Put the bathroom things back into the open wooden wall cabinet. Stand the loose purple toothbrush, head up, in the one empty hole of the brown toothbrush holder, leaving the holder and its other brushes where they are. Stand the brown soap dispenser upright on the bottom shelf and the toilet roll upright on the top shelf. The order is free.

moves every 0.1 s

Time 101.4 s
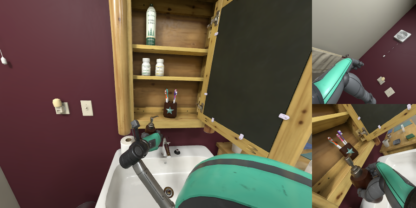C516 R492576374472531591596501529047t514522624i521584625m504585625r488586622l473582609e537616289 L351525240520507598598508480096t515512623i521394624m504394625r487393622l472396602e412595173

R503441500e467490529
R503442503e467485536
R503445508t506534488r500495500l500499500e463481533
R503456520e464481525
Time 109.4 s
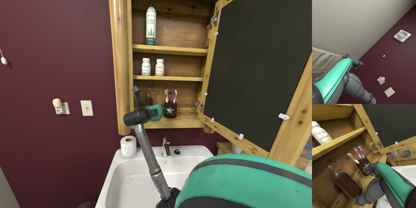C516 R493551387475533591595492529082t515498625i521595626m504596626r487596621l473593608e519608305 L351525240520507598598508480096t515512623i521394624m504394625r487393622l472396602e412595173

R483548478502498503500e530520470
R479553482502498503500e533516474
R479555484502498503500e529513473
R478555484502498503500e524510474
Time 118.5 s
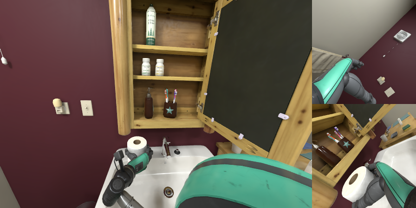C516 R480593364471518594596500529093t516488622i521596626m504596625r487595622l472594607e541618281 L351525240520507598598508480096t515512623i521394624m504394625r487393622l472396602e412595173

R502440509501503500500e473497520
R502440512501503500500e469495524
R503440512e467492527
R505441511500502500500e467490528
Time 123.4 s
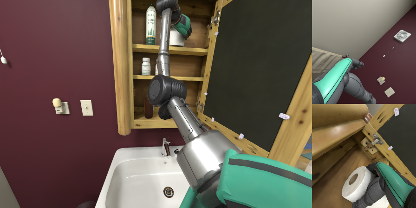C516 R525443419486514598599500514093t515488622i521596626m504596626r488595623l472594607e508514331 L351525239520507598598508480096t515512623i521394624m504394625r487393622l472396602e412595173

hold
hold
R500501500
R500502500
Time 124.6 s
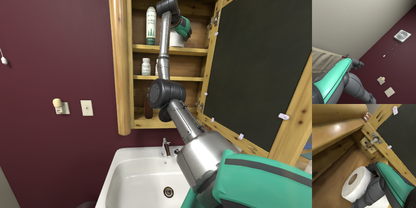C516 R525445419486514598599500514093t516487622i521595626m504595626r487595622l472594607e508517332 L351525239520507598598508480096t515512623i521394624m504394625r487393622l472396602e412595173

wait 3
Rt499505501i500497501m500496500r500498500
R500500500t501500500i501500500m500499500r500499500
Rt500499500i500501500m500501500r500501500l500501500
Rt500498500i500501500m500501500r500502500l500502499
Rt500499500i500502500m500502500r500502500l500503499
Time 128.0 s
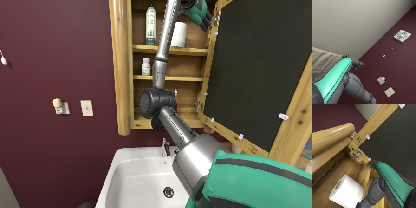C516 R530445386486514598599500514096t515471612i521623613m504623614r487624611l471619591e501523331 L351525240520507598598508480096t515512623i521394624m504394625r487393622l472396602e412595173

hold
hold
hold
hold
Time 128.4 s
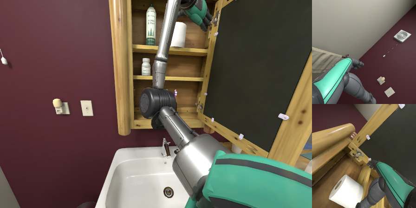C516 R530445386486514598599500514096t515471612i521623613m504623614r487624611l471619591e501523332 L351525240520507598598508480096t515512623i521394624m504394625r487393622l472396602e412595173

done
